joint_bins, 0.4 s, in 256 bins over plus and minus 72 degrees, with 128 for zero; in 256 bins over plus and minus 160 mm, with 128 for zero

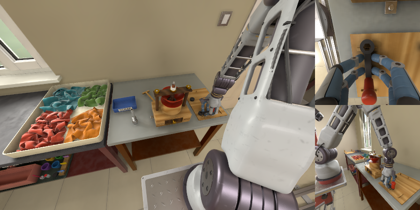R joints 32 36 123 0 22 -32, 679 -244 26, -1 0 -100, 100 0 -1, 15, tips 18 -15 146, 18 17 146, -18 17 146, -18 -14 146. Torso joints 372. Camera 304 174 583, 67 -14 -73, -21 -98 0

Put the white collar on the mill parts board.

128 126 128 128 129 128 54 128 123 128 128 133 128 128 133 128 128 121 128 128
